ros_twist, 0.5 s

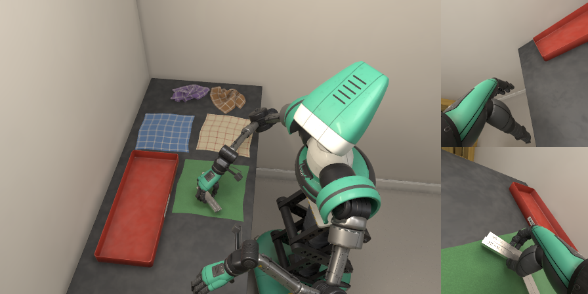R 458 -98 898, 0 1 -100, 92 40 1, 26, tips 15 28 124, 24 69 125, 6 69 125, -10 43 56, -22 42 51. L 497 329 1034, 0 0 -100, -100 0 0, 96, tips 15 12 123, 21 -106 124, 4 -106 125, -13 -107 122, -28 -104 102. Base. Camera 551 836 2229, -10 -67 -74, -99 15 0

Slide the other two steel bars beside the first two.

right_twist: {linear: {x: 0.013, y: -0.089, z: 0.002}, angular: {x: 0.00, y: 0.00, z: -0.68}}
right_gripper: {position: 0.011}
right_thumb: {thumb_x: 0.000, thumb_y: 0.000, thumb_z: 0.000}
right_index: {index_x: 0.000, index_y: 0.000, index_z: 0.000}
right_middle: {middle_x: 0.000, middle_y: 0.000, middle_z: 0.000}
right_ring: {ring_x: 0.000, ring_y: 0.000, ring_z: 0.000}
right_little: {little_x: 0.000, little_y: 0.000, little_z: 0.000}
left_twist: {linear: {x: 0.000, y: 0.000, z: 0.000}, angular: {x: 0.00, y: 0.00, z: 0.00}}
left_gripper: {position: 0.096}
left_thumb: {thumb_x: 0.000, thumb_y: 0.000, thumb_z: 0.000}
left_index: {index_x: 0.000, index_y: 0.000, index_z: 0.000}
left_middle: {middle_x: 0.000, middle_y: 0.000, middle_z: 0.000}
left_ring: {ring_x: 0.000, ring_y: 0.000, ring_z: 0.000}
left_little: {little_x: 0.000, little_y: 0.000, little_z: 0.000}
cmd_vel: {linear: {x: 0.000, y: 0.000}, angular: {z: 0.000}}
